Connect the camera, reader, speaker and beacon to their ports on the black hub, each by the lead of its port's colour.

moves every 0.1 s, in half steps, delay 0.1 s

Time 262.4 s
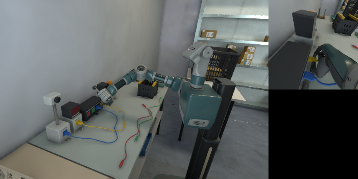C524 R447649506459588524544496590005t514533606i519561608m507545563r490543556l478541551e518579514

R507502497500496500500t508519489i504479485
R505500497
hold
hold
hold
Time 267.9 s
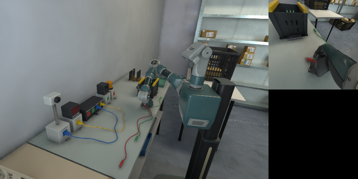C524 R533657527474587541585500552010t518529606i518564607m507543574r490540566l479539559e551576553

R499510504i500502501
R499510504
R498508502
R500508502
R500510502
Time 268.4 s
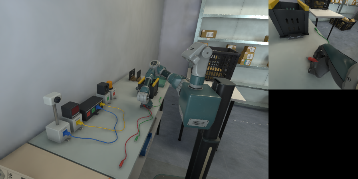C524 R532660528474587542585500552011t518529606i518566608m507544574r490540566l479539560e551578554

R503498496
Ri499500501
hold
hold
hold
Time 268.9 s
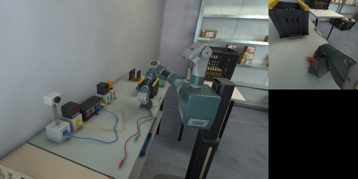C524 R532660528475587542585500552011t518528606i517565608m507544574r490540566l479539560e551578554

hold
Rt500505500i501495500
R502498498
R502500498i501495500
Rt500502500i500495500
R500502498i500495500
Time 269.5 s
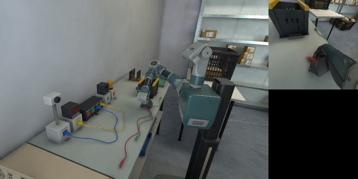C524 R532660528474587541585500552004t518533606i518561608m507544574r490540566l479539560e551578554

Rt500501500i501495500
Rt500500499i500498499
Rt500504498i501495498m500500498r500500498l500500498
R500502498t500507497i501493496m500500497r500500497l501500497
Rm500500497
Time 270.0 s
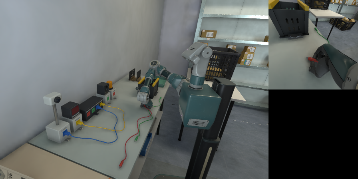C524 R532660528475587542585500552002t518533606i519557608m507544573r490540565l478539559e551578554

Ri501493497m500500497r500500497l501501497
R500490498t501507497m500500497r500500497
R496476499500498500500m500500497l500500498
R482456509500492500500m500500497r500500497l500500498
R464444518500484500500t500503499i501496498m500500497l500500498
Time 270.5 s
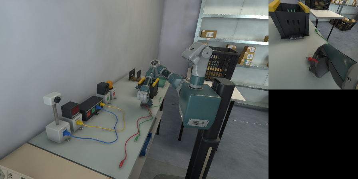C524 R530655529474588541584500555001t518534606i518557608m507544568r490540561l479540555e553575555

R442448527500476500500m500500497r500501497l500501498
R426460535502472500500
R417472539502470500500m500501498e514484503
R415482541502468500500t501504498i501495497r500501499l500501499e513486505
R414490543500468502500t501505497i501494497m500501498e510492502
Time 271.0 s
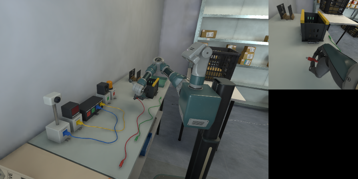C524 R513646537466588533570500572002t518534607i519557608m507544565r490541558l478541553e558571556

R414496543500468502500t501506497r500501499l500501499e507500503
R413500540502468502500t500507497i501493496r499501499e504522509
R411506540502470502500t500507497i501492496l500500499e500544512
R413510540500472500500r499501499e498548512
R419512537500476500500r500501499e491536504
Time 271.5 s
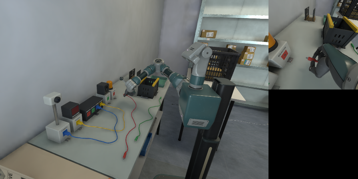C524 R488646548458588522547500588002t517534606i518556608m507545563r490542557l478542551e559574557

R433512530502482502500
R447512520502488502500
R465510512500492502500
R480506506
R491502502t501506497i502494496
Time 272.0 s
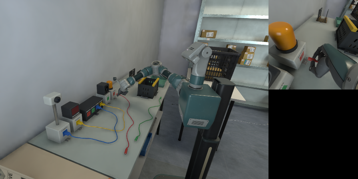C524 R473649555455588517535500594002t517534606i518556608m507545563r490543556l478542551e555579557

Rt501503498i501496497
Rt500503499i500497498l501500501e502510502
Rm500500501r500500501
hold
Ri501496498m500500502r500499501l500499501
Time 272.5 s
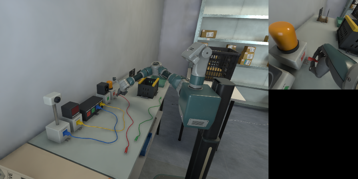C524 R473649555455588517535500594002t517534606i518557608m507545564r490543557l478542552e555580557

hold
hold
R498498500
R494498501
R494498501500500498500
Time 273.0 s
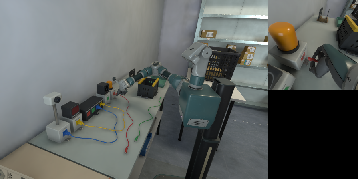C524 R472649555455588517535500594002t517534607i519557608m507545565r490542557l478541552e554580556

R494498501
R494498501
R494498501
R494496501
R494496501500502500500
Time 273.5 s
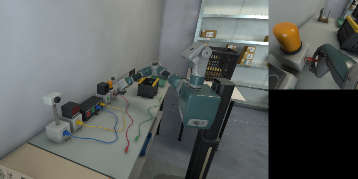C524 R470649556456588517535500594002t517534607i519557608m507545565r490542557l478541552e553580556

R494498499
R494498499500502500500
Rt501503498
R498498500t502504498i501495498m500500499
Rt502505497i501494497r500501499l501501499
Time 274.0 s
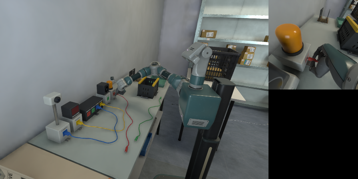C524 R469649557456588517537500593002t517534606i519557608m507545565r490542557l478541552e552580555

Ri501493497m500500498
Rt501506497i501493496l500501499
Rt501507497i501492496
Rt501509496i502490495
R494500499500502500500t502515492i503485491m500500501l501500501
R488498500500504500500t503520488i504481487l501500500
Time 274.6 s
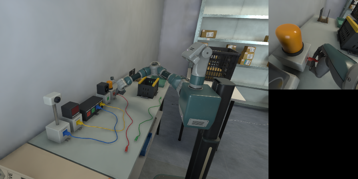C524 R469649557456588517537500593001t517534606i519557608m507545563r490543557l478542551e552580555

R484498501500504502500m499500500
R484498501500504502500t504520488i504480486m500500499
Rr500500499
hold
R490494500502500500500
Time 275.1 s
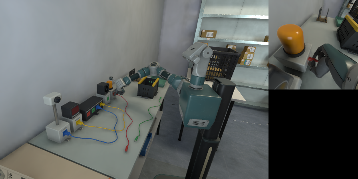C524 R467649557457588518540501592001t516535605i518557608m507545563r490543556l478542551e549581553

hold
hold
R496496499500498502500
R502496498500496502500
R505496497500496500500
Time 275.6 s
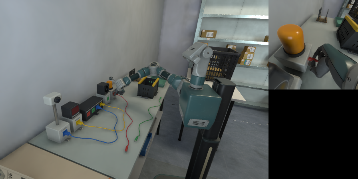C524 R467649557457588519540500592000t516535605i518557608m507545563r490543556l478542551e549581553

R507496497
hold
hold
R498496498
R492496498t502515492i503484490
